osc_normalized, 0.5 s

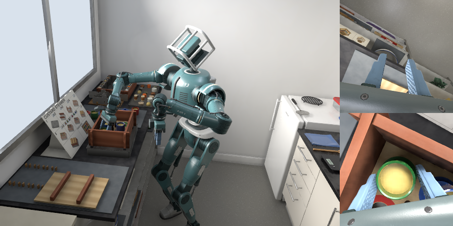R 547 -157 923, 35 2 -94, 5 -100 0, 65. L 448 302 1087, 0 0 -100, 37 93 0, 34. Base. Camera 1108 1330 1838, -52 -73 -44, -83 55 6

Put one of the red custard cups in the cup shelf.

[-0.068, -0.083, 0.536, -0.001, 0.012, 0.000, -0.32, 0.000, 0.000, 0.000, 0.000, 0.000, 0.000, 0.37, 0.000, 0.000, 0.000]
